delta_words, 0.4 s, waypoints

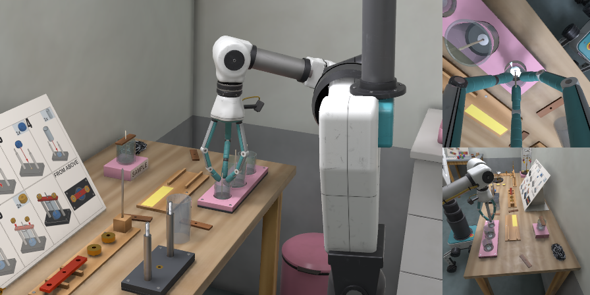R 26 684 1587, -3 100 -4, -10 -4 -99, 13, tips 0 -13 199, 11 6 200, -11 7 200. Base. Camera 755, 1 36 93, 100 -3 0

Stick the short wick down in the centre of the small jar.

R left 2 down 1 away 1 tipaway 1 tipright 2 open 1t500500500i500500500m501500500 B500500500
